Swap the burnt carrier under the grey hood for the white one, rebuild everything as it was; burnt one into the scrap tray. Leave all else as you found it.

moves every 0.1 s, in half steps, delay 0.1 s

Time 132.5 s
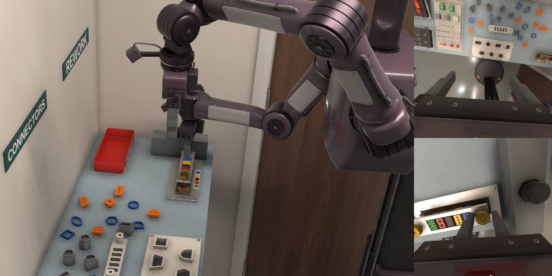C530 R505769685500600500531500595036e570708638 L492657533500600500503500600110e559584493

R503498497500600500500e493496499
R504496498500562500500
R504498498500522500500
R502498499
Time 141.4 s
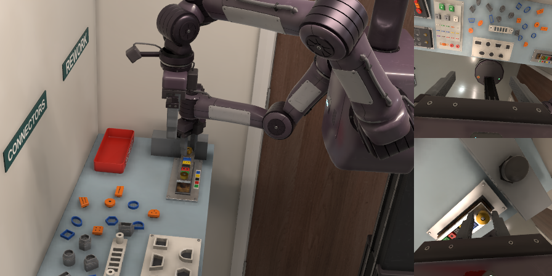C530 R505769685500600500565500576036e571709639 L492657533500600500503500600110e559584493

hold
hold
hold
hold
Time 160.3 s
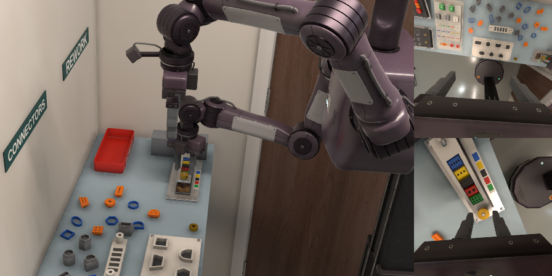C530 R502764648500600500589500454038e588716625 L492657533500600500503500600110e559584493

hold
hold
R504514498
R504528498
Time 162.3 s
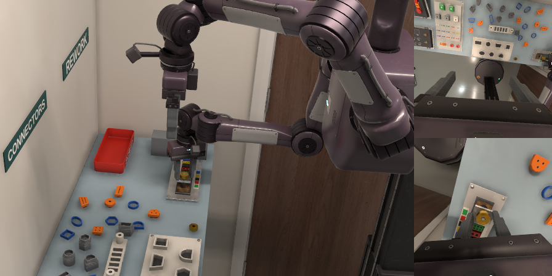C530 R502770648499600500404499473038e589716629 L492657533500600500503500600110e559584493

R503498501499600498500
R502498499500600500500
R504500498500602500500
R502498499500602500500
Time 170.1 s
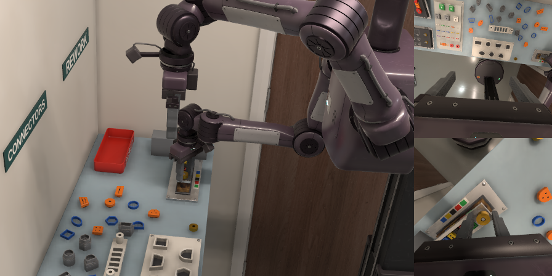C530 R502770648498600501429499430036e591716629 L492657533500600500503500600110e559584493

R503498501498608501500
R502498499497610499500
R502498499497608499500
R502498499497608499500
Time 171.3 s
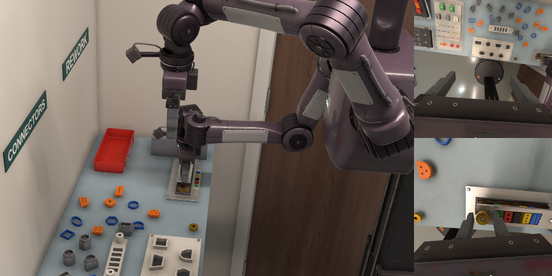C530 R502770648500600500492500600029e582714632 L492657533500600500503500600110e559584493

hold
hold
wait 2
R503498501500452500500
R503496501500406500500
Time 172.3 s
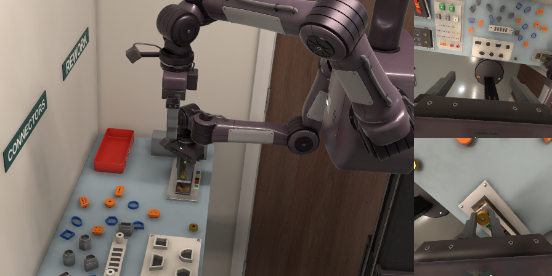C530 R502769648500600500419500558024e586715630 L492657533500600500503500600110e559584493

R503498501501390502500
R503498501501390502500
R503496501503390501500
R503496501503390503500
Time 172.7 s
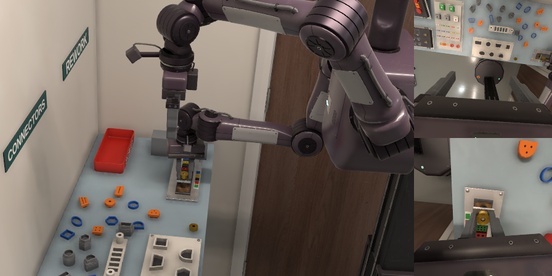C530 R502769648500600500402500479024e590716629 L492657533500600500503500600110e559584493

R503496501502390506500
R503496501502390506500
R503496501503390503500
R503496501503392501500
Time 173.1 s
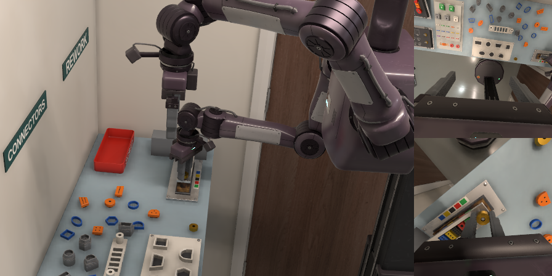C530 R502769648498600500451499413024e592717628 L492657533500600500503500600110e559584493

R503496501503392501500
R503496501503390501500
R503498501504390500500
R503498501504392500500
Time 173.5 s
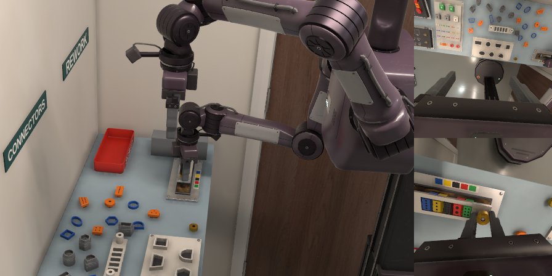C530 R502769648497600499532500405024e591717626 L492657533500600500503500600110e559584493

R503498501504390498500
R503498501504390498500
R503498501504390498500
R503498501504392498500
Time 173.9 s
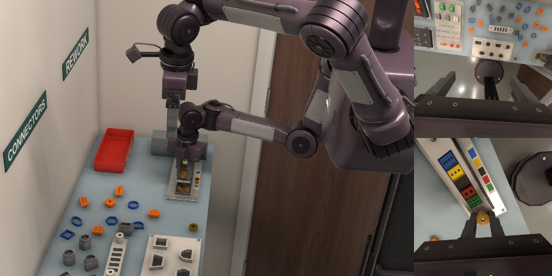C530 R502769648499600499592500460024e587716626 L492657533500600500503500600110e559584493

R503498501504392498500
R503498501503392501500
R503498501503392501500
R503496501503392501500e483494512
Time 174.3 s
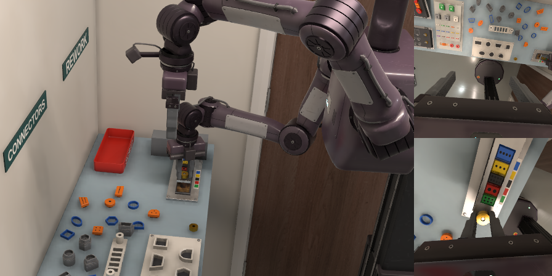C530 R502769648500600499591500541024e582715627 L492657533500600500503500600110e559584493

R503496501501390502500e492498508
R503496501501390502500e497498508
R503498501501392502500e499498507
R503498501501398502512e499500507
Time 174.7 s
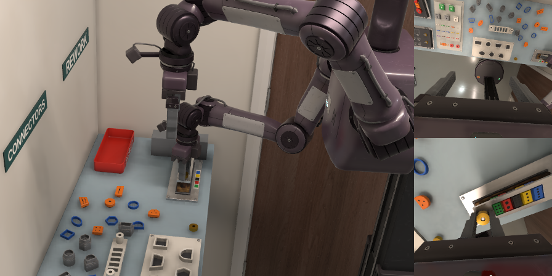C530 R502769648500600500520500598024e580714628 L492657533500600500503500600110e559584493

R503498501501438502500
R503498501500480500500
hold
R503498501501500502500
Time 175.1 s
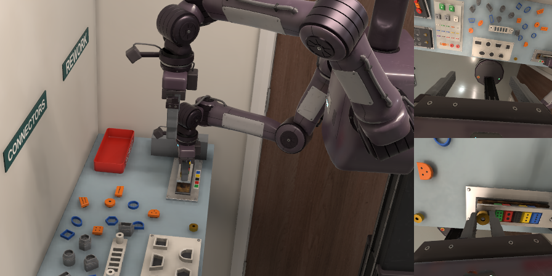C530 R502769648500600500492500600029e580714628 L492657533500600500503500600110e559584493

hold
R502498499500508500500
R501498497500548500500
R503498497500588500500
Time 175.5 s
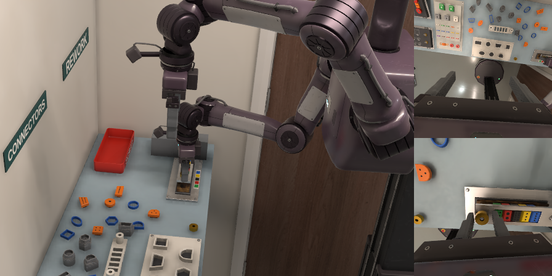C530 R502769648500600500499500600036e580714628 L492657533500600500503500600110e559584493

R504498498500606500500
R502496499500608500500
R502498499500608500500
R502498499501608502500
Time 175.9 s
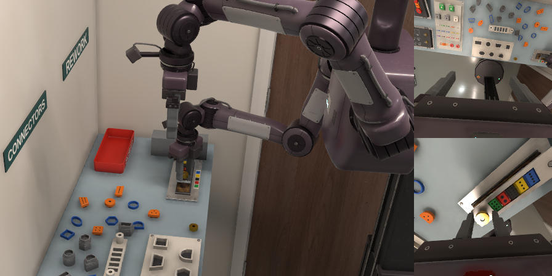C530 R502769648500600500571500570036e585715627 L492657533500600500503500600110e559584493

R504498498501608502500
R502498499500608500500
R502498499500608500500
R502498499500608500500
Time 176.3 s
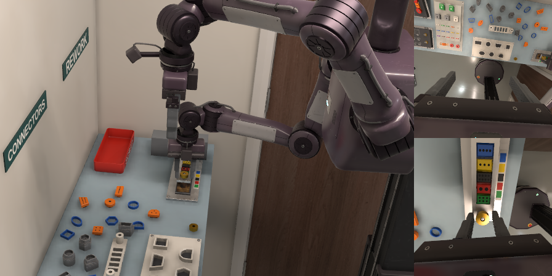C530 R502769648500600500600500494036e589716627 L492657533500600500503500600110e559584493

R502500499500608500500
R502498499500610500500
R503498501501608502500
R503498501502608504500
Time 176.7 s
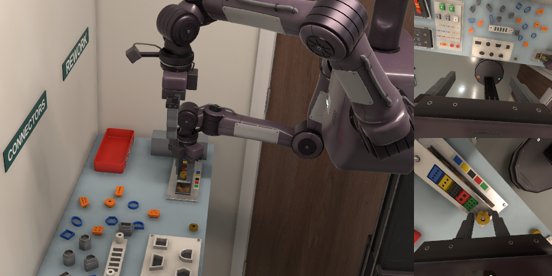C530 R502769648500600500562500421036e591717627 L492657533500600500503500600110e559584493

R502498499500608504500
R502498499499608503500
R502498499499608503500
R502498499499608503500
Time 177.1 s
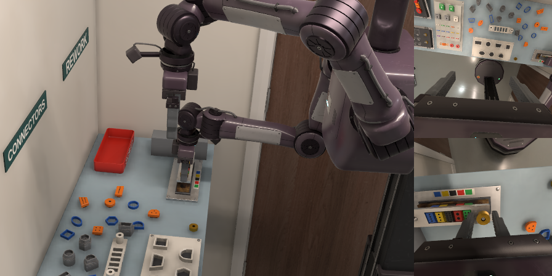C530 R502769648498600501484501401036e592717628 L492657533500600500503500600110e559584493

R502500499498610501500
R503500501498608501500
R503498501498608501500e469492509
R502498499497608499500
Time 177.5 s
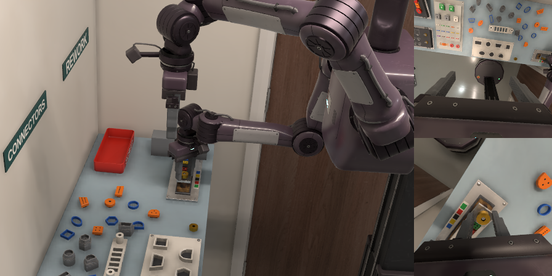C530 R502769648498600502416499446036e590716630 L492657533500600500503500600110e559584493

R502498499497608499500
R502498499497608499500
R502498499497608499500
R502498499498608501500e480494500
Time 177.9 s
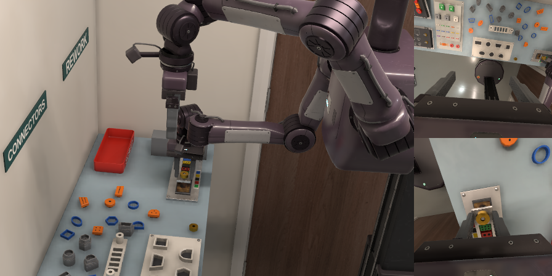C530 R502769648500600501404499527036e583715632 L492657533500600500503500600110e559584493

R504498498498608501500e492498497
R504498498498610501500e494498496
R502496499500608500500e495498498
R502498499500600500464e497498497
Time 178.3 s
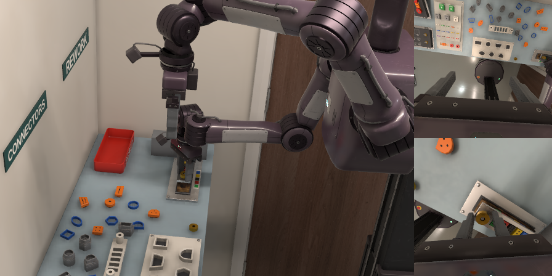C530 R502769648500600500456500590036e582714632 L492657533500600500503500600110e559584493

R502498499500562500500
R502498499500522500500
hold
hold
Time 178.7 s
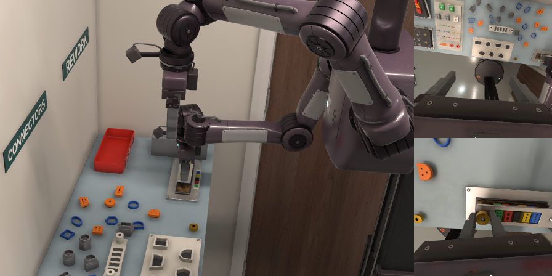C530 R502769648500600500492500600024e581714632 L492657533500600500503500600110e559584493

hold
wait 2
R503498501500454500500
R503498501500406500500
R503498501500390500500
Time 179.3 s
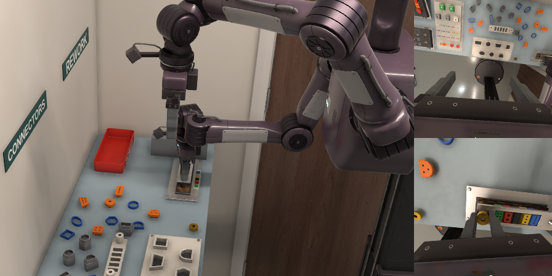C530 R502769648500600500478500598024e582714632 L492657533500600500503500600110e559584493

R503498501500390500500
R503498501500390500500
R503498501500390500500
R503498501501390502500
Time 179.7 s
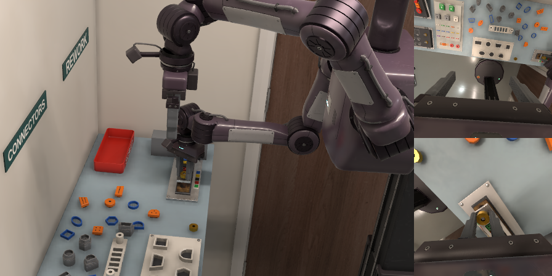C530 R502769648500600500413500550024e587716631 L492657533500600500503500600110e559584493

R503498501501388502500
R503498501503388503500
R503498501503390503500
R503498501503390503500
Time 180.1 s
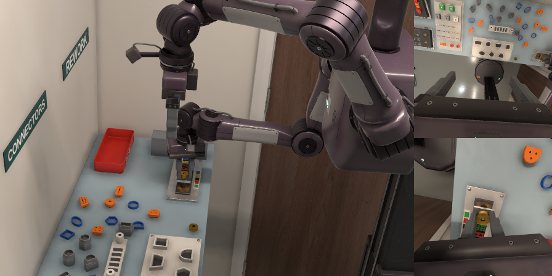C530 R502769648499600500405500469024e590717629 L492657533500600500503500600110e559584493

R503498501502390506500
R503498501502390504500
R503498501503390503500
R503498501503390501500
